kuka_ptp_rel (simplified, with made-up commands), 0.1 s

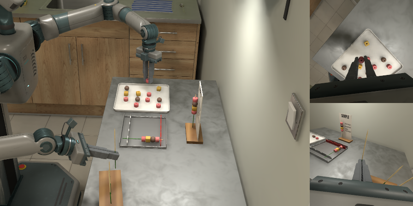R joints 108 102 -114 125 -102 23 6, 556 -478 123, 84 32 -44, 36 -93 0, 2. L joints 101 35 -101 92 99 -85 108, 653 202 77, 0 0 -100, 80 -60 0, 21. Torso joints 577. Base. Camera 695 -1573 1005, 0 86 -51, 100 2 3

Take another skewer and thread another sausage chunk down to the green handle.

R: PTP_REL {A1 -0.15, A2 -2.78, A3 -0.86, A4 1.39, A5 -5.75, A6 -0.32, A7 6.44}
R: GRIP(0.0)
L: PTP_REL {A1 0.43, A2 -1.06, A3 0.41, A4 -0.43, A5 0.51, A6 -0.52, A7 0.66}
L: GRIP(19.9)
